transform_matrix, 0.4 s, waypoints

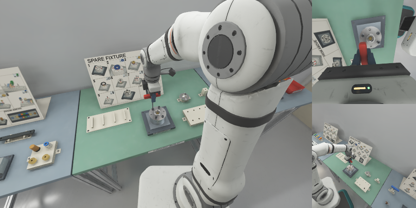R 446 164 1015, 0 -1 -100, -97 -25 1, 17. Camera 2 150 1489, 65 0 -76, 0 -100 0
matrix: 0.246 -0.969 -0.004 0.446 -0.969 -0.246 -0.006 0.164 0.004 0.005 -1.000 1.015; gripper: 0.017

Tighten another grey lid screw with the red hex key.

matrix: 0.145 -0.989 -0.002 0.446 -0.989 -0.145 -0.005 0.164 0.005 0.002 -1.000 1.015; gripper: 0.000
